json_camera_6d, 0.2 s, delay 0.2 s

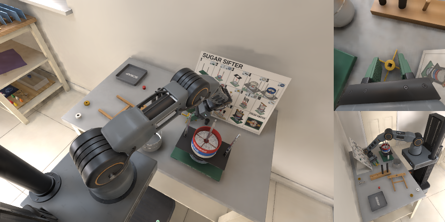R 120 18 902, -74 42 53, -1 -79 62, 42. Base. Camera 741, 5 -62 -78
{"arm": {"position": [0.120, 0.018, 0.902], "rotation": [-0.673, -0.452, -0.586, -0.007, -0.787, 0.617], "gripper": 0.042}, "base": [0.000, 0.000, 0.000]}

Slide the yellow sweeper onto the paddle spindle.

{"arm": {"position": [0.120, 0.017, 0.902], "rotation": [-0.674, -0.452, -0.585, -0.007, -0.788, 0.616], "gripper": 0.002}, "base": [0.000, 0.000, -0.001]}
